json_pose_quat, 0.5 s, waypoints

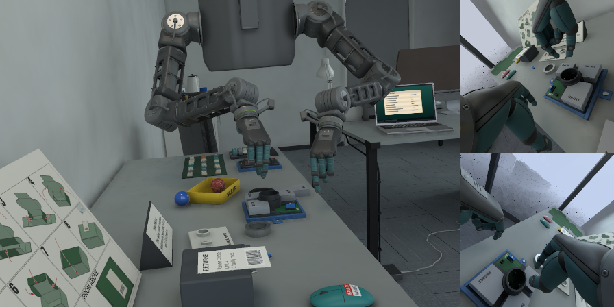R 578 -50 111, 4 -2 -100, 99 15 3, 8, tips 15 30 124, 15 63 125, 7 43 70, -10 41 63. L 568 105 65, 0 1 -100, -88 47 0, 50, tips 15 -2 125, 15 -91 126, 6 -44 74, -10 -40 66. Base. Camera 1637 -174 391, -98 5 -21, 6 99 -8
{"right": {"position": [0.578, -0.050, 0.111], "rotation": [0.021, 0.652, 0.758, 0.005], "gripper": 0.008, "thumb": [0.015, 0.030, 0.124], "index": [0.015, 0.063, 0.125], "middle": [0.007, 0.043, 0.070], "ring": [-0.010, 0.041, 0.063]}, "left": {"position": [0.568, 0.105, 0.065], "rotation": [0.004, -0.515, 0.857, 0.001], "gripper": 0.050, "thumb": [0.015, -0.002, 0.125], "index": [0.015, -0.091, 0.126], "middle": [0.006, -0.044, 0.074], "ring": [-0.010, -0.040, 0.066]}, "base": [0.000, 0.000, 0.000]}

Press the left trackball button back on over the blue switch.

{"right": {"position": [0.554, -0.086, 0.130], "rotation": [0.004, 0.597, 0.803, -0.002], "thumb": [0.015, 0.031, 0.124], "middle": [0.006, 0.043, 0.074], "ring": [-0.010, 0.041, 0.066]}, "left": {"position": [0.482, 0.084, 0.059], "rotation": [0.004, -0.659, 0.752, 0.000], "gripper": 0.052, "thumb": [0.015, -0.001, 0.124], "index": [0.015, -0.092, 0.126], "ring": [-0.010, -0.040, 0.067]}}
